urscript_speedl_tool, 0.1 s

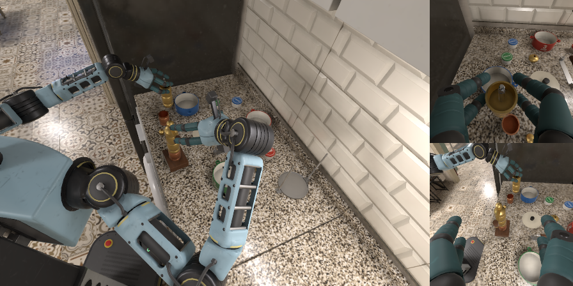R -22 460 410, -49 60 64, 83 7 56, 112, tips 19 -66 131, 19 66 131, -19 66 131, -19 -66 131. L -174 616 782, 72 58 37, 46 0 -89, 31, tips 19 24 131, 19 -24 131, -19 -28 132, -19 29 132. Base. Camera 813, 4 79 61, 100 -5 0

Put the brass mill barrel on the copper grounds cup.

speedl(in_tool([0.000, 0.000, 0.000, 0.00, 0.00, 0.00]), a=5) # right
rq_move(0) # right
set_thumb([0.000, 0.000, 0.000]) # right
set_index([0.000, 0.000, 0.000]) # right
set_middle([0.000, 0.000, 0.000]) # right
set_ring([0.000, 0.000, 0.000]) # right
speedl(in_tool([-0.070, 0.066, -0.059, 0.00, 0.00, 0.00]), a=5) # left
rq_move(183) # left
set_thumb([0.000, 0.000, 0.000]) # left
set_index([0.000, 0.000, 0.000]) # left
set_middle([0.000, 0.000, 0.000]) # left
set_ring([0.000, -0.010, -0.010]) # left
set_base([0.000, 0.000, 0.00])
